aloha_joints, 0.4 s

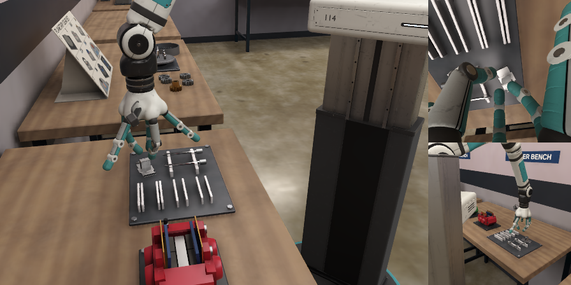R joints 33 57 91 1 32 74, 534 -308 78, 0 1 -100, -31 -95 -1, 26, tips 0 -21 147, 108 -35 133, 12 17 146, -13 17 146, -112 -36 130. Torso joints 913. Base. Camera 1065 306 499, -70 -55 -45, -61 79 -1
[0.581, 0.991, 1.594, 0.013, 0.554, 1.288, 0.16, 0.000, -0.021, 0.147, 0.108, -0.035, 0.133, 0.012, 0.017, 0.146, -0.013, 0.017, 0.146, -0.112, -0.036, 0.130, 0.913, 0.000, 0.000, 0.000]

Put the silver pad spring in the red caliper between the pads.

[0.657, 1.051, 1.542, 0.002, 0.556, 1.376, 0.16, 0.000, -0.021, 0.147, 0.112, -0.036, 0.129, 0.012, 0.017, 0.146, -0.012, 0.016, 0.147, -0.113, -0.037, 0.129, 0.913, 0.000, 0.000, 0.000]
